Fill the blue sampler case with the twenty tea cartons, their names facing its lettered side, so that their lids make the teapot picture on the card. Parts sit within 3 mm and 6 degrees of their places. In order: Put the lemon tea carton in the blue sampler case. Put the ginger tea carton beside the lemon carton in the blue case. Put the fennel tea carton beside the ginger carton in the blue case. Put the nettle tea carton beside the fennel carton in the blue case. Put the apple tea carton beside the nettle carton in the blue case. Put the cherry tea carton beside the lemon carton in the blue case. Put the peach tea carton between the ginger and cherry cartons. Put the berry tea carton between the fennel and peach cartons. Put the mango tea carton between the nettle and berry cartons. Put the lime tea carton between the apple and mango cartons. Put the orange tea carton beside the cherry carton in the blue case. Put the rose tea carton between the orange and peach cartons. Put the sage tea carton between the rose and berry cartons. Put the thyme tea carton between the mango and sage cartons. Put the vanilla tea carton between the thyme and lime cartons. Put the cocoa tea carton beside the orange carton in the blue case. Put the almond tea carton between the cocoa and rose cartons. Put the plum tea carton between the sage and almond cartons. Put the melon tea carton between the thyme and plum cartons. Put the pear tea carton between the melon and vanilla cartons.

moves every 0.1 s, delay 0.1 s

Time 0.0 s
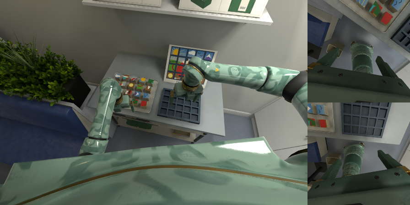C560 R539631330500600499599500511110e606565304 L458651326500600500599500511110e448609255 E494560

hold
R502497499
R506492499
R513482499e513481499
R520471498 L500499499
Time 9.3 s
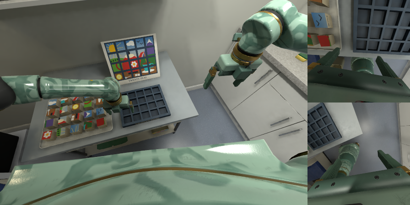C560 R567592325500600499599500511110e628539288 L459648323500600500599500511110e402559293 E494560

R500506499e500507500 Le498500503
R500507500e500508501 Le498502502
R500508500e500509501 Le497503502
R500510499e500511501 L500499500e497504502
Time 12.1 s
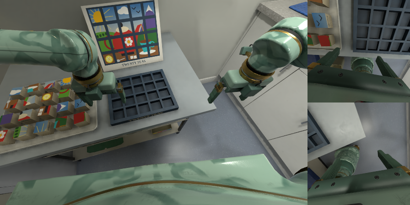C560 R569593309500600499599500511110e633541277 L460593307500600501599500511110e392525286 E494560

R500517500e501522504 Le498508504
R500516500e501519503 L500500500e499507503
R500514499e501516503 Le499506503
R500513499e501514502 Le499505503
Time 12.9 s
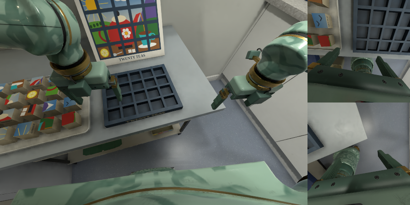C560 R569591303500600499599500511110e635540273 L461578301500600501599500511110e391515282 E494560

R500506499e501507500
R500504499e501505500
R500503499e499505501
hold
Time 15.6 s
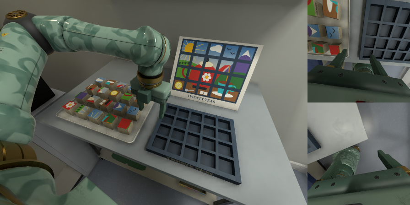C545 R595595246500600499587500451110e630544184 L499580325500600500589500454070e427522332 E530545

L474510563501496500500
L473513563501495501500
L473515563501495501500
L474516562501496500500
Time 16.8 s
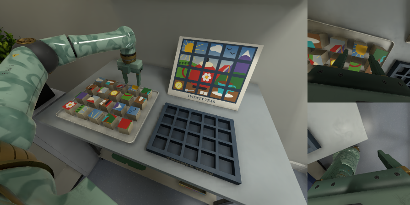C545 R595595246500600499587500451110e630544184 L474593382500600500594500467062e421535332 E530545

hold
hold
L501504500
L501510499500501500500
L501518499
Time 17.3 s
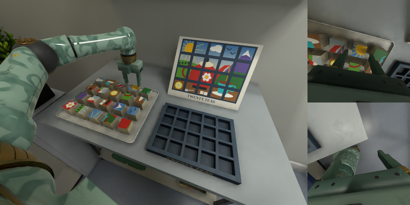C545 R595595246500600499587500451110e630544184 L474594382500600500594500467062e421535332 E530545

L500523500
L500519500
L500511499500500500478
L500504499
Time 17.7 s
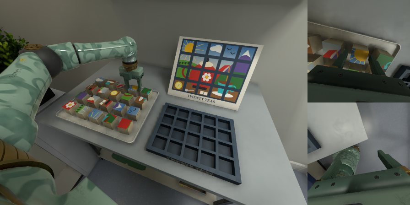C545 R595595246500600499587500451110e630544184 L475603382500600500594500466061e422539333 E530545

hold
hold
L500492500
L500484499
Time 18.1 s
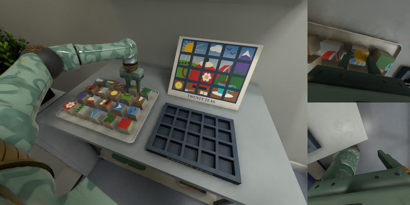C545 R595595246500600499587500451110e630544184 L475603382500600500594500466045e422540333 E530545

L502474498501502500500
L505469496500505500500
L515469489500514500500
L525474481500523500500
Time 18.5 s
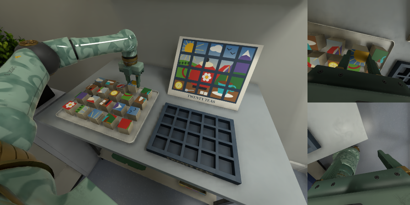C545 R595595246500600499587500451110e630544184 L476593381500600500593500463045e422536333 E530545

L534484475500532501500
L540493471499538501500
L543499469499540500500
L543500468500540499500
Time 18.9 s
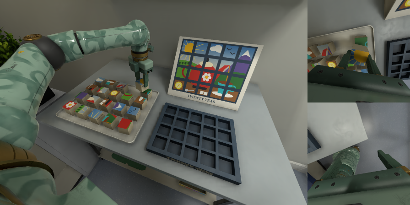C545 R595595246500600499587500451110e630544184 L492586369499600500560501420045e430534335 E530545

L543499468500540499500
L543499468499540500500
L541500469499538500500
L538501471500535500500
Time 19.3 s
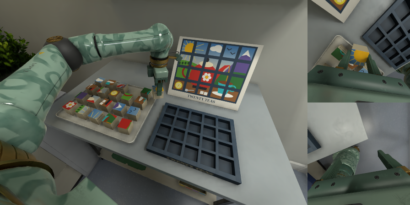C545 R595595246500600499587500451110e630544184 L512586356499600500503500400045e444536337 E530545

L529503478500527499500
L519505486500518499500
L509507493500509499500
L502507498
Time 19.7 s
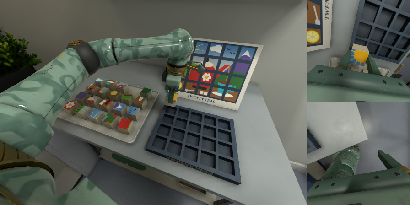C545 R595595246500600499587500451110e630544184 L523588348500600500468500405045e451538337 E530545

L500505499500500500500
L500503500
hold
hold
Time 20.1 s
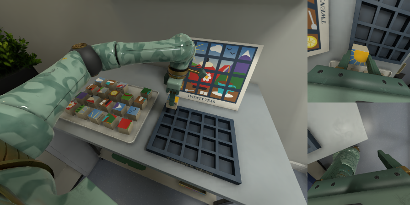C545 R595595246500600499587500451110e630544184 L523590347500600500466500406045e452540337 E530545

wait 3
L499499499
hold
hold
L500499500
hold
hold
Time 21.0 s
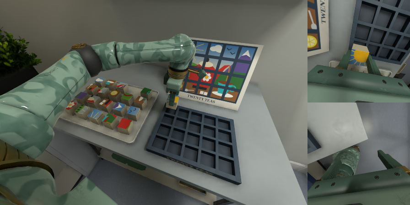C545 R595595246500600499587500451110e630544184 L523590347500600500466500406045e452540337 E530545

L500505499
L500511499
L500514499
L500515499
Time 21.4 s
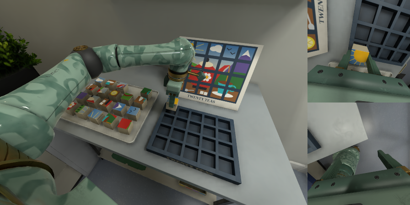C545 R595595246500600499587500451110e630544184 L523593347500600500466500406045e452541337 E530545

L500514499
L500513499
L500511499
L499510500
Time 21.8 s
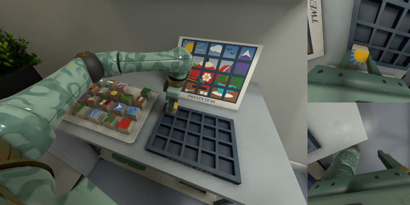C545 R595595246500600499587500451110e630544184 L524600347500600500466500406045e452546337 E530545

L499508500
L500506500500500500510
L500503499
hold
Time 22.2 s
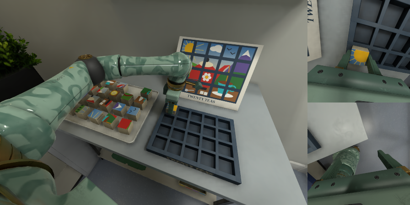C545 R595595246500600499587500451110e630544184 L524603347500600500466500406055e452548337 E530545

hold
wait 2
L500491500
L499482500
L497474499500499500500
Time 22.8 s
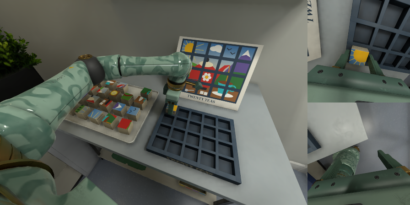C545 R595595246500600499587500451110e630544184 L524601347500600500466500406055e452545337 E530545

L493471499500496500508
L480477498500490500500
L465486495500483500500
L451493494500475500500
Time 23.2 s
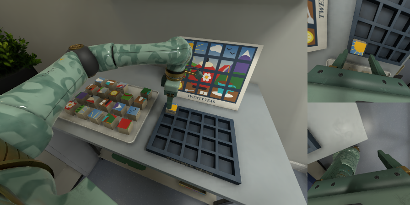C545 R595595246500600499587500451110e630544184 L517590346500600500477500403063e442538337 E530545

L442497493500470500500
L437499492499468501500
L436500492499468501500
L436501492499468501500
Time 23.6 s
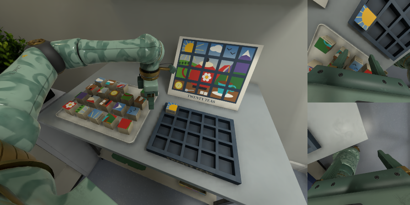C545 R595595246500600499587500451110e630544184 L492589343500600501521501402063e417535331 E530545

L436500491499468500500
L436501491499467501500
L437502492499467501500
L438505492499469501500
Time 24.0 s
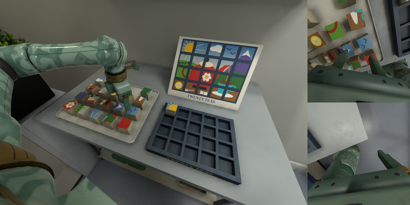C545 R595595246500600499587500451110e630544184 L465589339501600501565500424063e393537314 E530545

L440507492500471501500
L452508493500476501500
L466507495499482501500
L481505498499490501500
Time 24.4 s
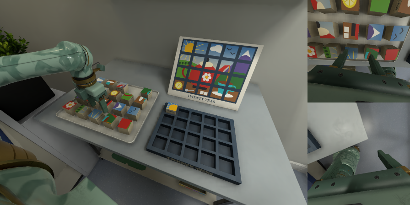C545 R595595246500600499587500451110e631544184 L444592336501600501588500452063e381539299 E530545

L492503500500496501500
hold
hold
hold
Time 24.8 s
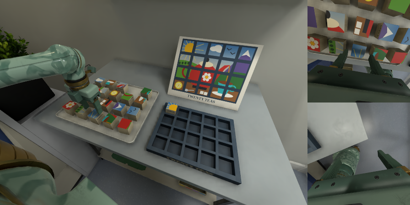C545 R595595246500600499587500451110e630544184 L439593336500600500592500461063e379539295 E530545

L499505500
L498510500500499500500
L498517500
L498522500
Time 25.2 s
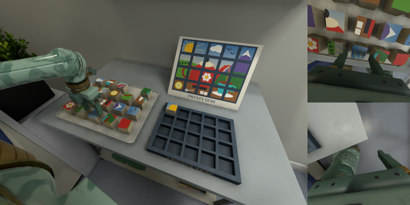C545 R595595246500600499587500451110e630544184 L438598336500600500592500462063e379539295 E530545

L499519499
L500511499500500500478
hold
hold
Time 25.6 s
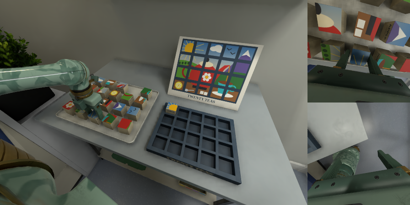C545 R595595246500600499587500451110e630544184 L438604336500600500592500462045e379540295 E530545

hold
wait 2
L500492500
L501483500
L503474500500501500500e500501501
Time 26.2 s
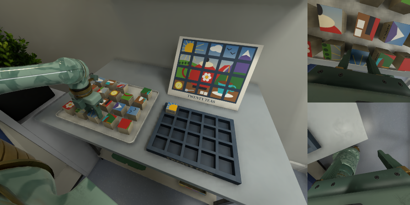C545 R595595246500600499587500451110e630544184 L438600336500600500592500462045e379539295 E530545

L507469500500503500500e503500505
L521470501500509500500
L537474502500517500500
L551484503500523500500
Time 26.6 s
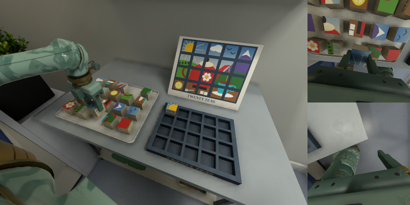C545 R595594246500600499587500451110e630544184 L447587336500600500586500449045e384538302 E530545

L560494503500526500500e539489548
L563499503500527500500e548489547
L563499503500528499500
L564500503500529499500
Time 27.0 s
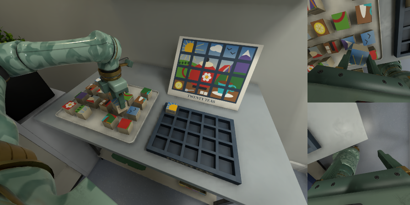C545 R595595246500600499587500451110e630544184 L474586338499600500558500419045e404534323 E530545

L564500503500529499500
L564500503500528499500
L564500503501528498500
L564500503501528498500
